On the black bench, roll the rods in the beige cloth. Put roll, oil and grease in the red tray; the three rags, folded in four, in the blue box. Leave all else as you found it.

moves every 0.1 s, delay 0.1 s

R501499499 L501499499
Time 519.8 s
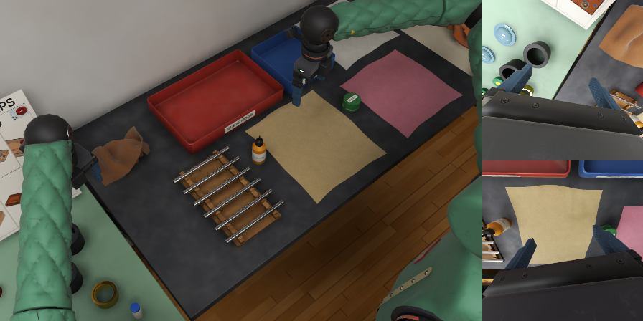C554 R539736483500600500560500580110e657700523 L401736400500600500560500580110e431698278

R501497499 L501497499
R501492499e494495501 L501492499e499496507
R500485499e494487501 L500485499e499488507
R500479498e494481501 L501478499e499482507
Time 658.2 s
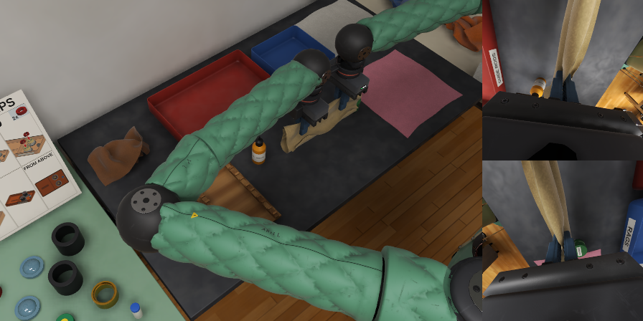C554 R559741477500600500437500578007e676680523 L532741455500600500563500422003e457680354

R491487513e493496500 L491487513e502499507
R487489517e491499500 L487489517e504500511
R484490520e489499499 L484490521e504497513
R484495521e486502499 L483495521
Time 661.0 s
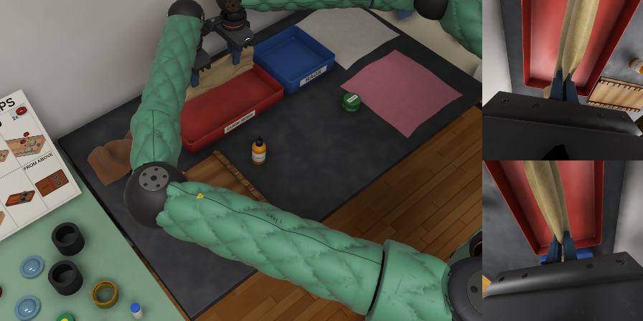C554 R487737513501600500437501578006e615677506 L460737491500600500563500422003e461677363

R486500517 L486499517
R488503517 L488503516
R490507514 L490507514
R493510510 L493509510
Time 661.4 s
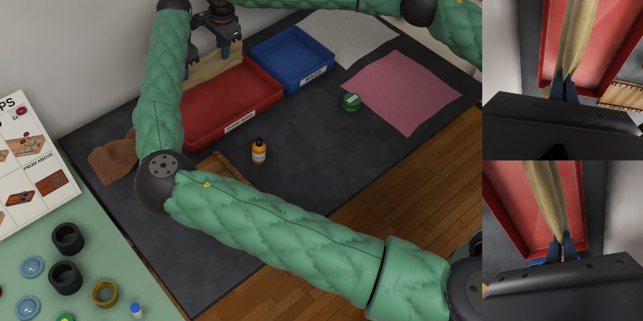C554 R479739522501600500437501578006e605680500 L452739499500600500563499422003e465680373

R497510504 L497510505e510511519
R500511501e485511488 L499511501e509511515
R502512501e485512489 L501510500e509512514
R502510500e487511489 L502510500e509511514
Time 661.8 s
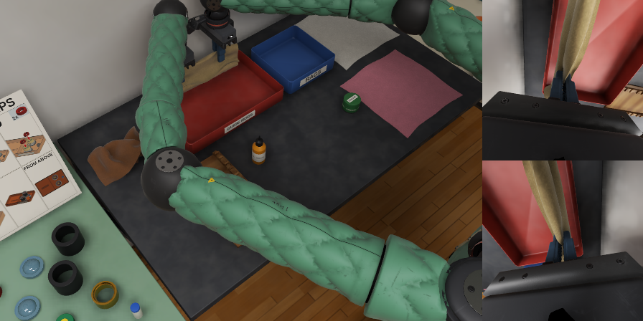C554 R478745524501600500437500578006e603682499 L450745502500600500563500422003e466682374

R502511499 L502511500e509513515
R501508500 L501507500e508511514
R501505500 L501505500e508509513
R502503499 L502503499
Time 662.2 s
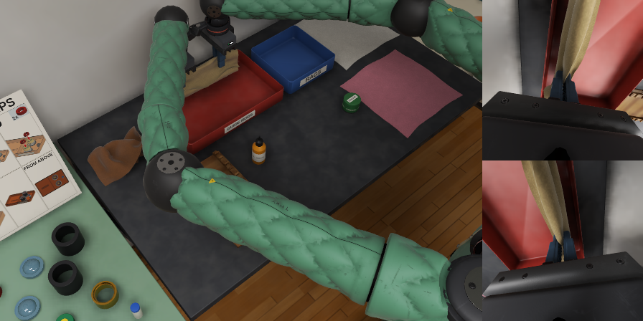C554 R477750524500600500437500578006e603684498 L450750502500600500563500422003e466684375

R502498500 L502498500
hold
hold
hold
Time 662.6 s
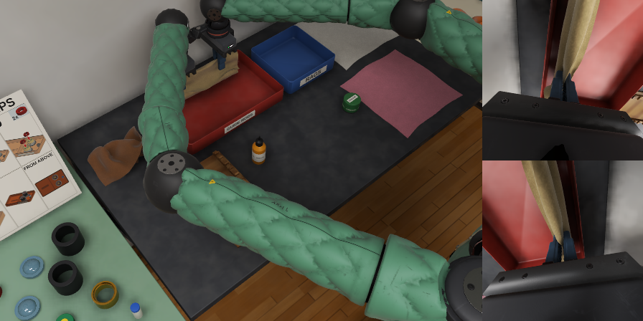C554 R478752524500600500437500578006e603685498 L450752502500600500563500422003e466685375

hold
hold
R502497499 L503496499
hold
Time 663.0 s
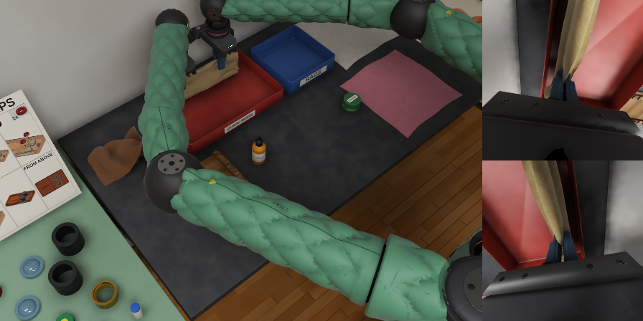C554 R478752524500600500437500578006e603685498 L450752502500600500563500422003e466685375

hold
L502496500
hold
hold
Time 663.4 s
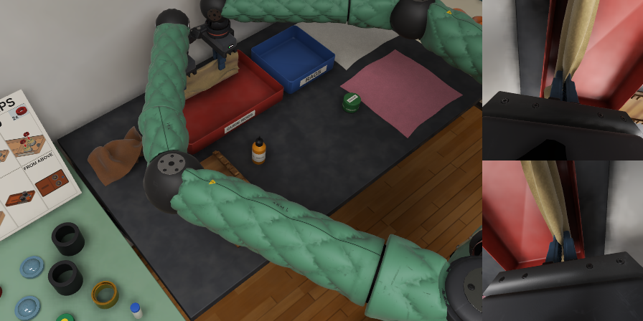C554 R478752524500600500437500578006e603685498 L451752502500600500563500422003e466685375

hold
R502497499500500501500 L502497499501500500500
R502498498501500501500 L502498499501500501500
R503499498502500502500 L503499498502500502500
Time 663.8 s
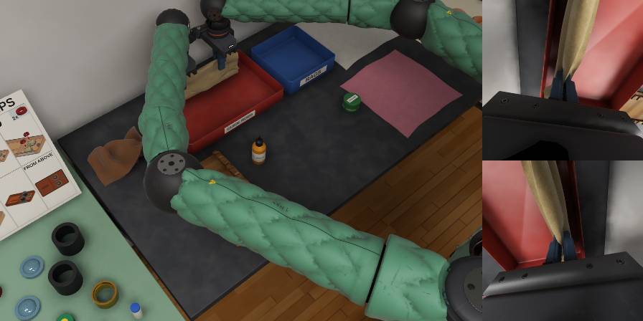C554 R478752524500600500437500578006e604685499 L451752502500600501563501422003e466685374

R504500497503500503500 L504500497503500503500
R505501497504500503500 L504501496504500503500
R505502495504500503500 L505501495504500503500
R505501495504500503500 L505500495504500503500
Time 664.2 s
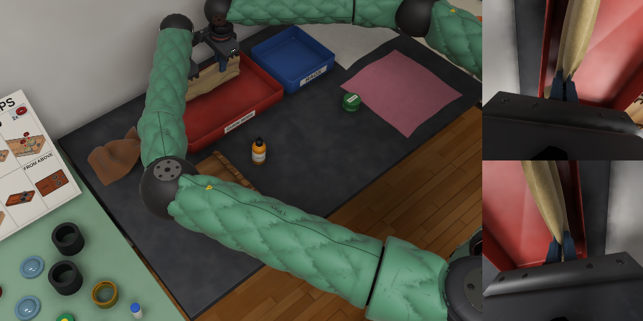C554 R479754523497600505437494578006e607685501 L452754501496600504563506422003e464686371

R506501495504500503500 L506500495504500503500
R505501494504500503500 L506500495504500503500
R506502494503500503500 L506500495504500503500
R506501495503500503490 L505499494504500503500
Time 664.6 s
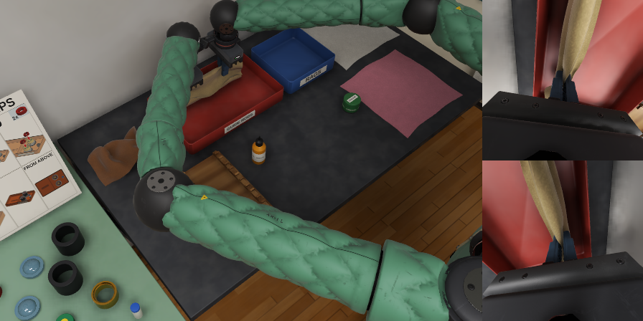C554 R480755520491599512438486577006e613686504 L454756498491599511562514423003e461687364

R506501495503500503500 L505499494504500503500
R506501494503500503500 L506500495504500503500
R506501494504500503500 L506501494503500503500
R506502494504500503500 L505501495503500503500e500503499
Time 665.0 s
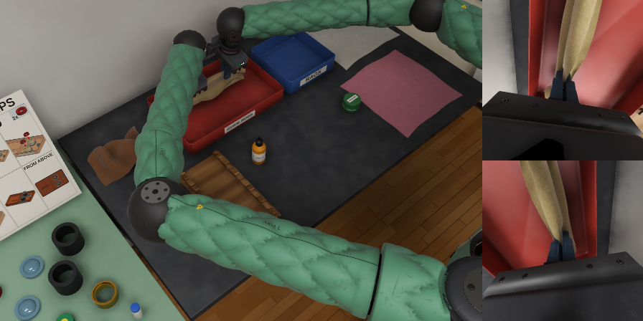C554 R482757519487598516439480576003e616686506 L455756496487598516562521424003e460687360

R505502495503500503500e500507499 L505501495504500503500
R505502496503500503500e500503499 L505501495504500503500
R505502495504500503500 L505502495503500502500
R505504495503500503500 L505504495503500503500
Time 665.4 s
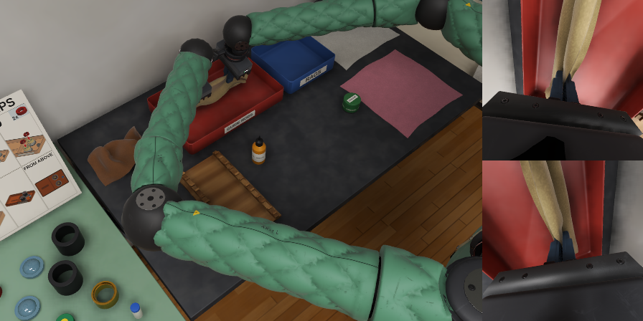C554 R484758516482596522440472575003e620685508 L457758494482596522560528426003e458687355

R505504495503500503500 L505503496503500503500
R505505495503500503500 L505503496503500503500
R505506496503500502500 L505504495503500503500
R505507496503500502500 L505505495503501502500
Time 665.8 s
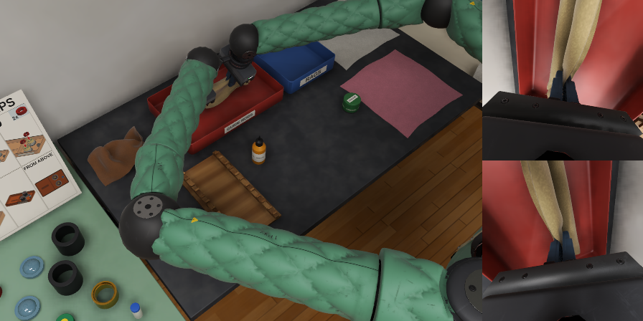C554 R485759514478594527441466573003e623686510 L458759493478594527559534427003e457687353

R505506496503500502500 L505507494503500502500
R505506495502500502500 L506507494502500502500
R506506495501500501500 L506508494501500501500
R506506495501500501500 L505508494500500501500
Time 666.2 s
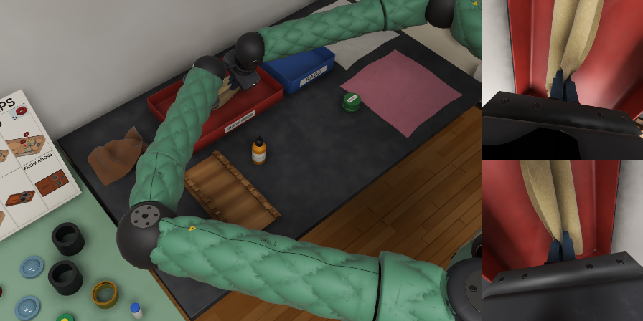C554 R487761512475592531442460571003e625686510 L460760491475591532558541429003e456689349

R505506496501501501500 L504506495500500501500
R504506497 L503507496
R504505498500500499500 L503507497499500500500
R503505499
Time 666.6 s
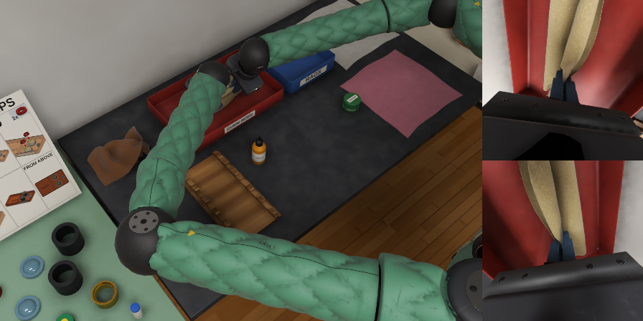C554 R488762511473590533444457571003e626687511 L461761489473590534557543430004e456689347

L502506498
hold
hold
R502503500 L502505498
R502502500 L502504498
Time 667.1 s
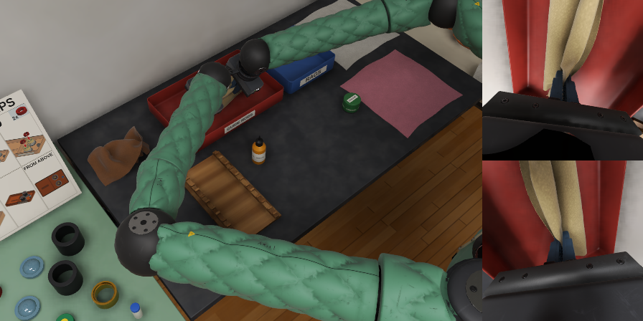C554 R488762510473590534443457570003e626687511 L462762489473590534557544430004e456689347

R502500500498500498500 L502502498497500498500
R503497499497500498500 L502499498497500497500
R503494499497500497500 L503496498496500497500
R503491498496500497500 L503493497496500497500
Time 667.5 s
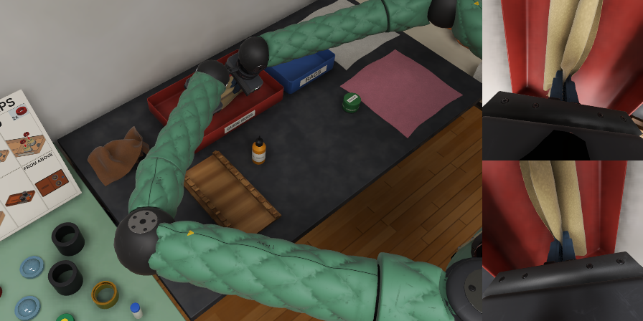C554 R489762510475592531442461571003e626686511 L462761488476592531558539429003e456689347

R504491496495500496500 L505492495495500496500
R506492495493501495500e489503495 L506493494493500495500
R507494494492501494500e487504494 L507494494492500494500
R507496494492500494500e487506494 L506495494492500494500
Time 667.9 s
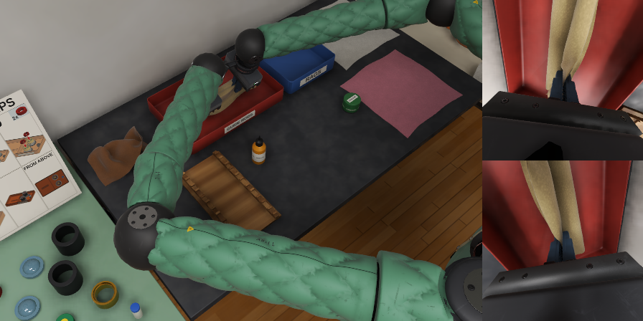C554 R490759509481596523440470575003e625686511 L463760487482595524560530426003e456688348

R506497493493499494500e488506494 L506496494492500494500
R506497494493500494500e487507494 L506496494492500494500
R505496494492500494500e486508493 L505495494492500494500
R505496495492500493500e486508492 L505496495492500494500
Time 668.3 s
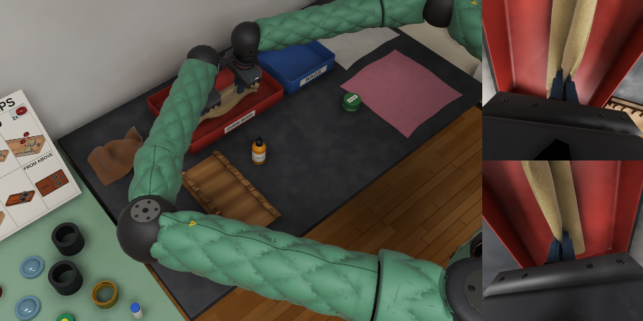C554 R492759506490599512438485577003e624685510 L465759484491599512562515423003e457687351

R504497497493500494500e483509491 L504497497493500495500
R503500498494500495500e484511491 L503499498494500495500
R502499500496500497500 L501498500495500497500
R502500500498500498500 L501499500497501498500
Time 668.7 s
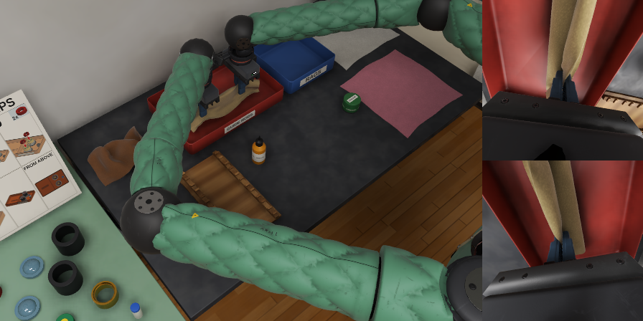C554 R493759505499600502437498578003e620687508 L466759483499600502563502422003e458686355

hold
L501498499500500500500
R501498500
hold
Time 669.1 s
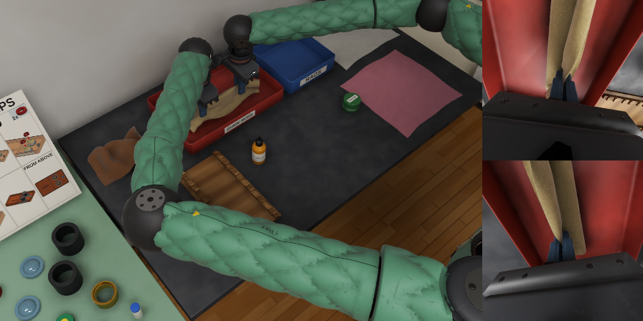C554 R493759505500600500437500578003e620687508 L466759483500600500563500422003e458686357

hold
R502499500500501500519 L502499500500500500519
hold
R501499500
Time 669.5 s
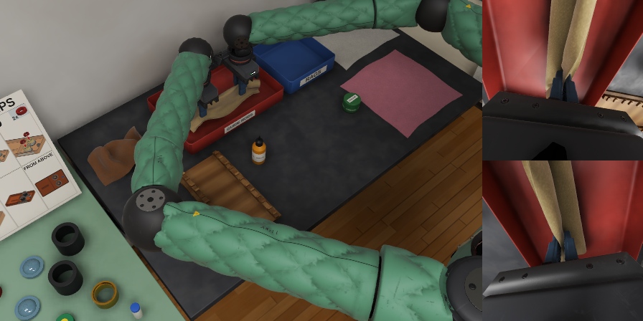C554 R493759505500600500438500578019e620687508 L466759483500600501563500422003e458687357

hold
hold
hold
hold
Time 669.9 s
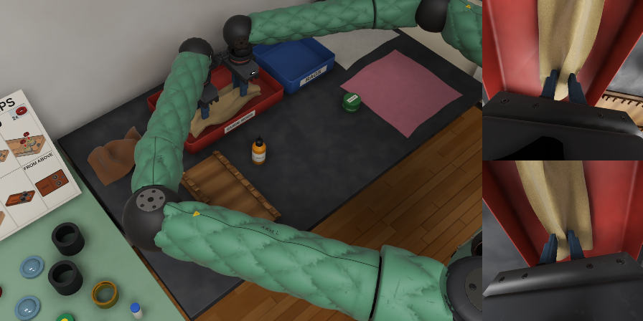C554 R493759505500600500438500578022e619688508 L466759483500600500563500422022e458687357

hold
hold
hold
hold
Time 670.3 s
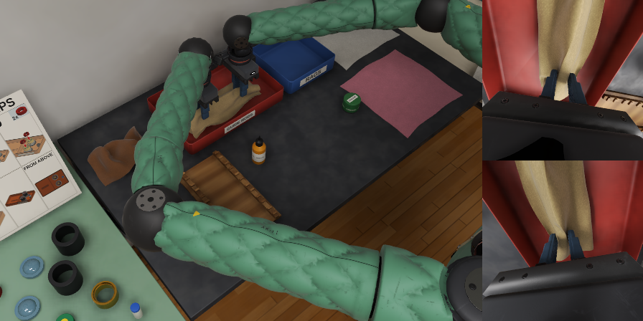C554 R493759505500600500438500578022e619688508 L466759483500600500563500422022e458687357

hold
R503498500
hold
hold
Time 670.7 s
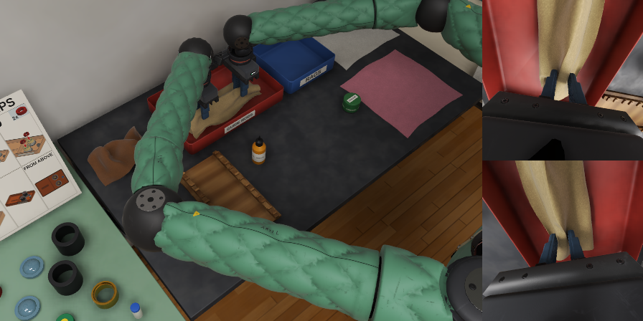C554 R493759505500600500438500578022e620688508 L466759483500600500563500422022e458687357

R501498500
hold
hold
hold
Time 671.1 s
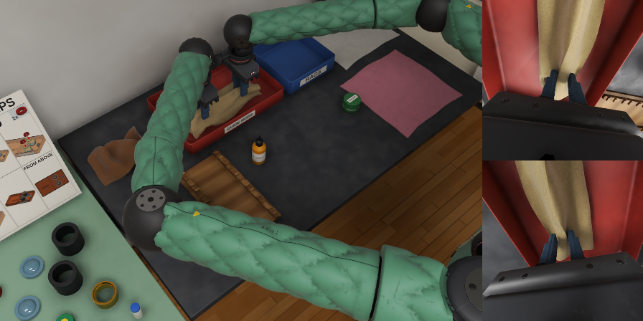C554 R493759506500600500438500578022e620688508 L466759483500600500563500422022e458687357

hold
R502499500500500500508 L501499500500500501508
R502500500 L501500500
R501502500 L502501499
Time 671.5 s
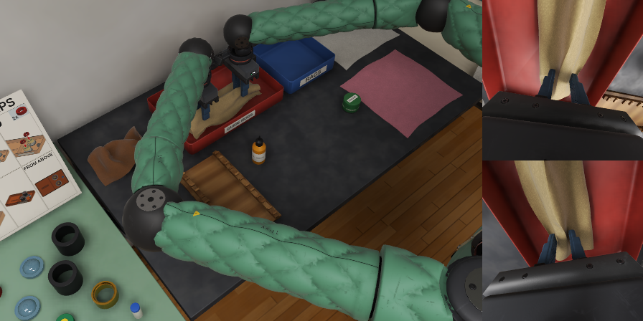C554 R493759506500600500438500578030e620688508 L466759483500600500563501422030e459687357

R501503499 L502503499
R501504499 L501504500
R502504500 L501504500
R502505500 L501503500
